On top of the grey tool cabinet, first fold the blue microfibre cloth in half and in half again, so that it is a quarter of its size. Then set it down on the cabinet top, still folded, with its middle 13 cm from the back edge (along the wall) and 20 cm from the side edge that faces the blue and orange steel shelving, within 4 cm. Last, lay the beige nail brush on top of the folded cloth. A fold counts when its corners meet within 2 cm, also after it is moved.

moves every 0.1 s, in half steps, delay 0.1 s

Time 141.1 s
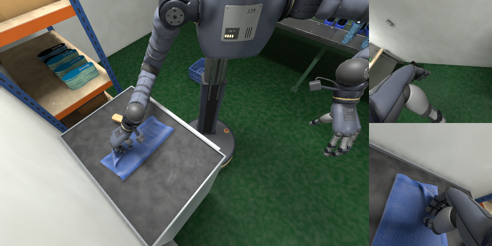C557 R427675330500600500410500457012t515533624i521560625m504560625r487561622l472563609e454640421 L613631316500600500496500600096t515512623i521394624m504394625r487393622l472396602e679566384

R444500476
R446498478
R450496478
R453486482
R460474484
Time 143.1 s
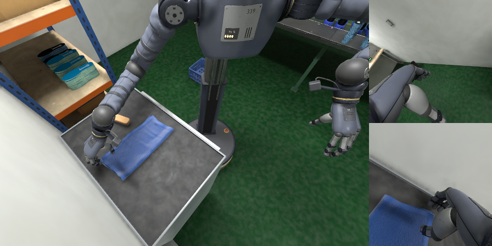C557 R411668317504600504425506434048t515515624i521579625m504579625r487578622l472581610e439631411 L613631316500600500496500600096t515512623i521394624m504394625r487393622l472396602e679566384

R506522490503482497500
R503516495501490498500
hold
hold
hold
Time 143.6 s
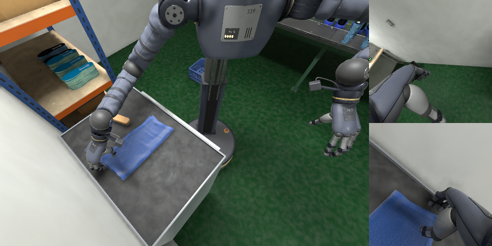C557 R412672315505600507436509423049t515515624i521579625m504579625r487579622l472581610e438630410 L613631316500600500496500600096t515512623i521394624m504394625r487393622l472396602e679566384

R500514500
R499528498
R499528498
R499518498498500501500
R500510500
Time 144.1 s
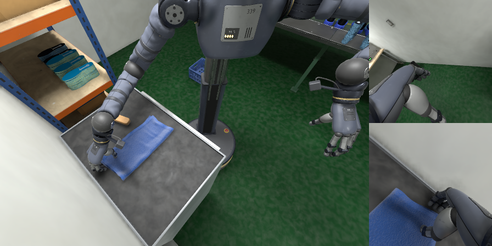C557 R412676315505600507436509423049t515515624i521579625m504579625r487579622l472581610e439631410 L613631316500600500496500600096t515512623i521394624m504394625r487393622l472396602e679566384

hold
hold
hold
Rt500505500i500496500m500496500r500495500l500497500
Rt500506500i500495500m500495500r500494500
